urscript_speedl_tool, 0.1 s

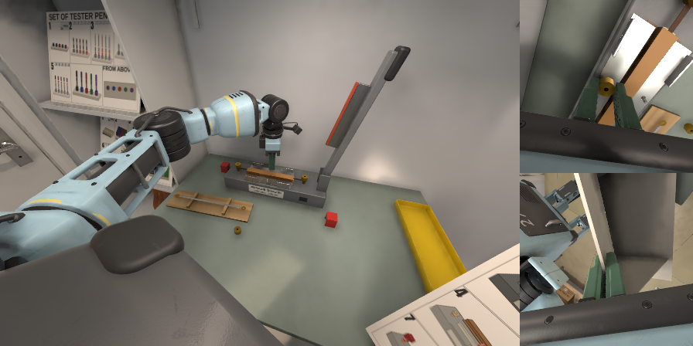R 397 202 -74, -47 87 -16, 82 50 28, 3. L 45 389 531, 2 100 0, -4 0 -100, 20. Base. Head 37 39. Camera 483, 0 63 78, 100 0 0

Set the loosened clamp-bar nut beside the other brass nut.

speedl(in_tool([0.000, 0.000, 0.000, 0.00, 0.00, 0.00]), a=5) # right
rq_move(254) # right
speedl(in_tool([-0.043, 0.061, -0.065, -0.03, 0.01, 0.78]), a=5) # left
rq_move(254) # left
set_base([0.000, 0.000, 0.00])
set_head([0.00, 0.00])
